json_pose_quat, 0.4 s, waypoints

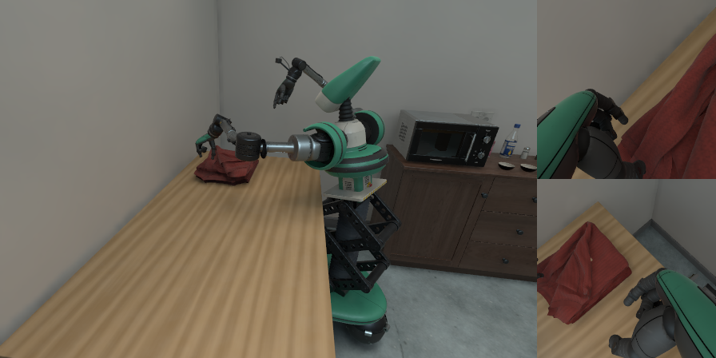R 462 36 1166, -22 64 -73, 76 -36 -54, 27, tips 15 18 124, 15 76 125, 6 43 74, -10 40 66, -21 39 59. L 644 359 909, 0 -2 -100, -94 -35 1, 35, tips 15 -12 124, 15 -81 125, 7 -43 74, -10 -40 66, -21 -39 59. Base. Camera -498 1199 1434, 59 -69 -42, -75 -66 4
{"right": {"position": [0.462, 0.036, 1.166], "rotation": [0.360, -0.821, -0.439, -0.059], "gripper": 0.027, "thumb": [0.015, 0.018, 0.124], "index": [0.015, 0.076, 0.125], "middle": [0.006, 0.043, 0.074], "ring": [-0.010, 0.040, 0.066], "little": [-0.021, 0.039, 0.059]}, "left": {"position": [0.644, 0.359, 0.909], "rotation": [0.008, 0.823, -0.568, 0.003], "gripper": 0.035, "thumb": [0.015, -0.012, 0.124], "index": [0.015, -0.081, 0.125], "middle": [0.007, -0.043, 0.074], "ring": [-0.010, -0.040, 0.066], "little": [-0.021, -0.039, 0.059]}, "base": [0.000, 0.000, 0.000]}

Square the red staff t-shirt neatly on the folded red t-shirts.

{"right": {"rotation": [0.358, -0.822, -0.438, -0.063], "index": [0.015, 0.077, 0.125], "ring": [-0.010, 0.040, 0.065]}, "left": {"position": [0.636, 0.368, 0.903], "rotation": [0.007, 0.855, -0.518, -0.001], "gripper": 0.036, "ring": [-0.010, -0.039, 0.065]}}
